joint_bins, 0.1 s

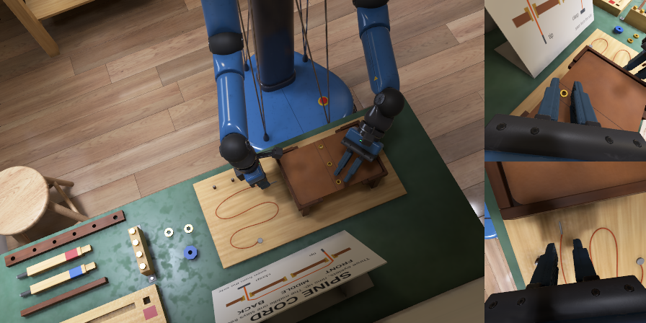R joints 17 14 82 14 -91 75, 533 -295 66, 14 21 -97, 99 -3 13, 26. L joints -18 22 69 -137 54 -56, 636 -95 153, 41 -71 -58, -87 -50 1, 20. Torso joints 769. Base. Camera 997 -394 1375, -38 5 -92, 36 93 -10

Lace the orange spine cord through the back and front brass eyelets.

126 133 121 123 124 130 71 128 128 128 128 128 128 55 128 128 128 128
